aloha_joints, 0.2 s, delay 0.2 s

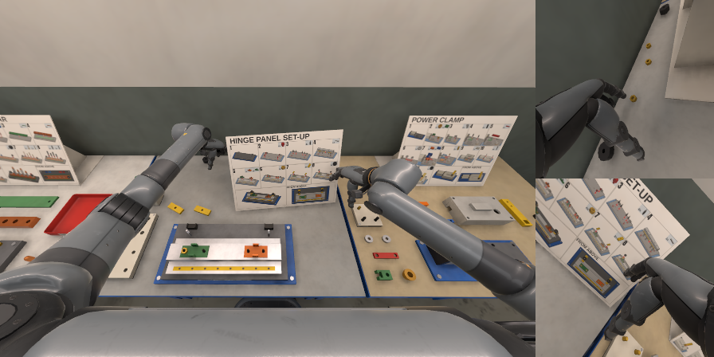R joints -4 65 -19 132 36 -59 34, 481 -265 140, 0 -1 -100, 97 26 -1, 96, tips 17 -13 122, 29 106 123, 6 107 125, -18 107 121. L joints 43 31 -31 60 59 -59 -25, 705 224 56, -6 5 -100, -77 64 7, 68, tips 17 11 122, 29 -104 124, 6 -43 74, -13 -40 67. Torso joints 767. Base. Head 0 52. Camera 126 0 664, 61 0 -79, 0 -100 0
[0.756, 0.534, -0.538, 1.041, 1.038, -1.021, -0.434, 0.71, 0.017, 0.011, 0.122, 0.029, -0.104, 0.124, 0.006, -0.043, 0.074, -0.013, -0.040, 0.067, -0.076, 1.136, -0.333, 2.300, 0.634, -1.029, 0.597, 1.00, 0.017, -0.013, 0.122, 0.029, 0.106, 0.123, 0.006, 0.107, 0.125, -0.018, 0.107, 0.121, 0.767, 0.000, 0.000, 0.000, 0.000, 0.909]

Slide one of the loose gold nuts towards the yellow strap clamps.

[0.769, 0.525, -0.541, 1.013, 1.041, -1.012, -0.451, 0.74, 0.017, 0.012, 0.122, 0.029, -0.105, 0.124, 0.006, -0.043, 0.075, -0.013, -0.040, 0.066, -0.075, 1.136, -0.333, 2.299, 0.636, -1.029, 0.596, 1.00, 0.017, -0.013, 0.122, 0.029, 0.106, 0.124, 0.006, 0.107, 0.125, -0.018, 0.107, 0.121, 0.767, 0.000, 0.000, 0.000, 0.000, 0.908]
